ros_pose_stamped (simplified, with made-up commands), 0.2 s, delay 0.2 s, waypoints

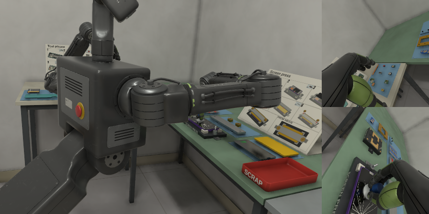R 520 8 51, 25 -2 -97, 48 87 10, 5, tips 16 36 124, 24 55 125, 6 56 125, -10 43 56, -22 42 51. L 328 469 230, 30 15 -94, -85 -39 -34, 96, tips 15 12 123, 21 -106 124, 4 -106 125, -13 -107 122, -28 -104 102. Base. Camera -354 -692 403, 64 71 -28, 76 -65 8
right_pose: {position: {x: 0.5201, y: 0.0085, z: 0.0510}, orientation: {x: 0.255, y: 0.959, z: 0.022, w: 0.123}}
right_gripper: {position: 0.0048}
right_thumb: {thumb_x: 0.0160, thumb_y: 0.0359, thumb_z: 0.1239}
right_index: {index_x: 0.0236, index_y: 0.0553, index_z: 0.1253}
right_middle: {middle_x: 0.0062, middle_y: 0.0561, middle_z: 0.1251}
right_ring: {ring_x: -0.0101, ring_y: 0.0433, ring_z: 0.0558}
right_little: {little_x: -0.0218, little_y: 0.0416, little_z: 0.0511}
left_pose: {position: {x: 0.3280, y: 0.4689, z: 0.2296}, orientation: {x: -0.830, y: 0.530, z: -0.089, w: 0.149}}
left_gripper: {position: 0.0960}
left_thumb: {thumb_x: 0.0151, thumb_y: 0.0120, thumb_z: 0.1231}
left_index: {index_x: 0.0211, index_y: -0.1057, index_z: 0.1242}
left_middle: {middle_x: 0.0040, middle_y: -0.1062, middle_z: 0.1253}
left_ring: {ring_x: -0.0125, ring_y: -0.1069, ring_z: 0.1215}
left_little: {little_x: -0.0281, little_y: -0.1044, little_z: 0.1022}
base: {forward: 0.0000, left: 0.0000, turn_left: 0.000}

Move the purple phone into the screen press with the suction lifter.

right_pose: {position: {x: 0.5208, y: 0.0089, z: 0.0449}, orientation: {x: 0.256, y: 0.960, z: 0.024, w: 0.109}}
right_gripper: {position: 0.0000}
right_thumb: {thumb_x: 0.0149, thumb_y: 0.0529, thumb_z: 0.1179}
right_index: {index_x: 0.0218, index_y: 0.0471, index_z: 0.1223}
right_middle: {middle_x: 0.0056, middle_y: 0.0469, middle_z: 0.1213}
right_ring: {ring_x: -0.0102, ring_y: 0.0436, ring_z: 0.0556}
right_little: {little_x: -0.0214, little_y: 0.0416, little_z: 0.0512}
left_pose: {position: {x: 0.3279, y: 0.4693, z: 0.2294}, orientation: {x: -0.828, y: 0.533, z: -0.092, w: 0.149}}
